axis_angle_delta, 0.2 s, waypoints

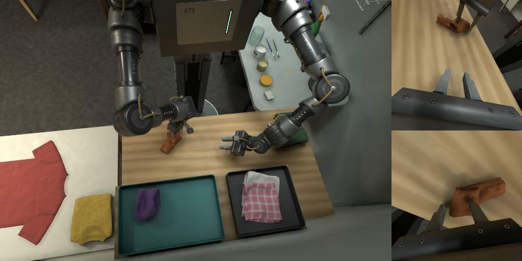R 326 -146 837, 9 -9 -99, 70 -70 13, 53. L 440 67 883, -33 -61 -72, -88 47 0, 30. Base. Camera 734 -165 1831, -37 11 -92, 16 99 5

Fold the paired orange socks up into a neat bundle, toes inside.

right position: 0.0 0.0 -1.5; rotation: 0.79 -0.61 -0.03 0.2
left position: 0.0 0.0 0.0
base: 0.0 0.0 0.0
